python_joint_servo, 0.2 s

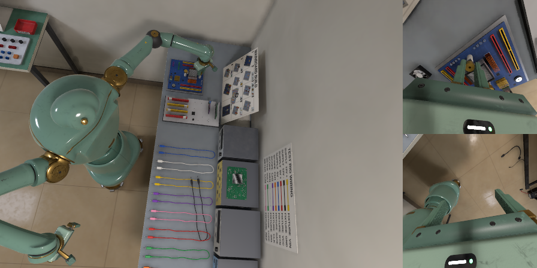R joints 38 143 -29 124 158 -84 25, 300 -458 276, 0 0 -100, 0 -100 0, 110. L joints 80 87 -74 73 122 -101 -11, 412 649 79, 0 0 -100, -48 -88 0, 20. Torso joints 231. Base. Camera 602 -193 1371, -1 34 -94, 90 42 14
right.servo_j([0.659, 2.499, -0.512, 2.167, 2.766, -1.474, 0.440])
right.gripper.move(0.110)
left.servo_j([1.404, 1.522, -1.297, 1.282, 2.127, -1.754, -0.197])
left.gripper.move(0.020)
torso.move(0.231)
base.move(0.000, 0.000, 0.000)

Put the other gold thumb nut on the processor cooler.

right.servo_j([0.658, 2.500, -0.511, 2.167, 2.766, -1.475, 0.440])
left.servo_j([1.373, 1.526, -1.271, 1.296, 2.113, -1.746, -0.686])
left.gripper.move(0.010)
